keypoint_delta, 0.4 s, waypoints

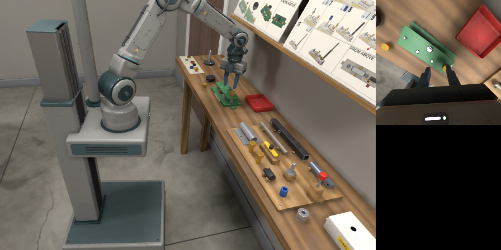R 235 580 1157, -1 100 0, 84 0 -55, 39. Base. Camera 679, 3 58 81, 100 -6 0

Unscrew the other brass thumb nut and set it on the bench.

R515507480526501523471501478 B500500500
